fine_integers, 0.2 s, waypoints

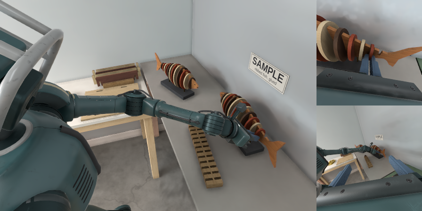R 334 -407 316, 53 84 -8, 84 -53 -2, 110. L 702 5 102, 82 -12 -55, -15 -99 0, 6. Base. Camera 204 -372 681, 27 75 -60, 91 -40 -8
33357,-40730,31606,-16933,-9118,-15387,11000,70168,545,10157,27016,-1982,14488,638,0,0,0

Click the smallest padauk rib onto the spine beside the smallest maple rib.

33315,-40719,31569,-16933,-9123,-15393,11000,70148,549,10444,26932,-1959,14611,1151,3,17,3
